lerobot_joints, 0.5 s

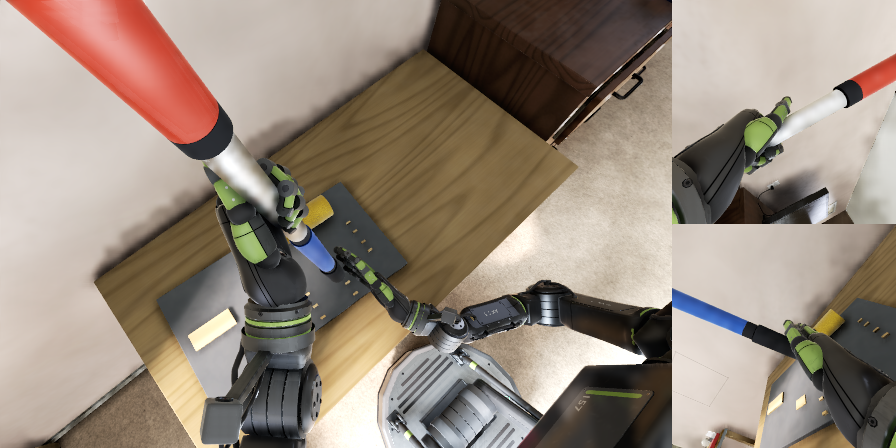R joints 23 9 -58 109 -43 -44 153, 483 121 954, 47 88 7, 88 -47 -2, 30, tips 55 104 74, 27 143 97, 4 153 102, -18 145 97, -40 123 85. L joints 142 51 -123 103 131 20 93, 534 119 1414, 14 -89 44, -98 -19 -7, 0, tips 64 -97 78, 21 -32 68, 5 -31 58, -11 -29 51, -28 -39 66. Torso joints 363. Base. Camera 387 213 1668, 29 -25 -92, -66 -76 0
{"right_j1.pos": 23.2, "right_j2.pos": 8.6, "right_j3.pos": -57.8, "right_j4.pos": 108.8, "right_j5.pos": -42.8, "right_j6.pos": -43.9, "right_j7.pos": 152.8, "right_grip.pos": 31, "right_thumb_x.pos": 55.1, "right_thumb_y.pos": 103.7, "right_thumb_z.pos": 74.3, "right_index_x.pos": 26.7, "right_index_y.pos": 143.3, "right_index_z.pos": 97.0, "right_middle_x.pos": 4.5, "right_middle_y.pos": 153.3, "right_middle_z.pos": 101.9, "right_ring_x.pos": -17.7, "right_ring_y.pos": 145.1, "right_ring_z.pos": 97.4, "right_little_x.pos": -39.8, "right_little_y.pos": 123.0, "right_little_z.pos": 85.3, "left_j1.pos": 141.8, "left_j2.pos": 50.5, "left_j3.pos": -123.1, "left_j4.pos": 102.6, "left_j5.pos": 130.9, "left_j6.pos": 20.1, "left_j7.pos": 92.9, "left_grip.pos": 0, "left_thumb_x.pos": 64.0, "left_thumb_y.pos": -96.7, "left_thumb_z.pos": 78.4, "left_index_x.pos": 21.3, "left_index_y.pos": -31.9, "left_index_z.pos": 67.9, "left_middle_x.pos": 5.2, "left_middle_y.pos": -30.6, "left_middle_z.pos": 57.6, "left_ring_x.pos": -11.4, "left_ring_y.pos": -29.5, "left_ring_z.pos": 51.2, "left_little_x.pos": -28.1, "left_little_y.pos": -39.0, "left_little_z.pos": 65.7, "t1.pos": 362.7, "forward.pos": 0.0, "left.pos": 0.0, "turn_left.pos": 0.0}

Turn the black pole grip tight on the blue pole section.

{"right_j1.pos": 34.1, "right_j2.pos": -1.4, "right_j3.pos": -62.2, "right_j4.pos": 87.8, "right_j5.pos": -47.8, "right_j6.pos": -41.9, "right_j7.pos": 164.8, "right_grip.pos": 31, "right_thumb_x.pos": 55.1, "right_thumb_y.pos": 103.6, "right_thumb_z.pos": 74.4, "right_index_x.pos": 26.7, "right_index_y.pos": 142.7, "right_index_z.pos": 97.9, "right_middle_x.pos": 4.4, "right_middle_y.pos": 153.1, "right_middle_z.pos": 101.7, "right_ring_x.pos": -17.7, "right_ring_y.pos": 145.1, "right_ring_z.pos": 97.4, "right_little_x.pos": -39.7, "right_little_y.pos": 122.5, "right_little_z.pos": 85.0, "left_j1.pos": 141.7, "left_j2.pos": 50.2, "left_j3.pos": -122.9, "left_j4.pos": 102.2, "left_j5.pos": 130.5, "left_j6.pos": 19.8, "left_j7.pos": 92.9, "left_grip.pos": 0, "left_thumb_x.pos": 64.6, "left_thumb_y.pos": -95.0, "left_thumb_z.pos": 79.9, "left_index_x.pos": 21.5, "left_index_y.pos": -33.0, "left_index_z.pos": 63.2, "left_middle_x.pos": 5.2, "left_middle_y.pos": -34.8, "left_middle_z.pos": 56.5, "left_ring_x.pos": -11.5, "left_ring_y.pos": -31.4, "left_ring_z.pos": 48.8, "left_little_x.pos": -28.6, "left_little_y.pos": -40.5, "left_little_z.pos": 62.5, "t1.pos": 362.6, "forward.pos": 0.0, "left.pos": -0.2, "turn_left.pos": 0.0}
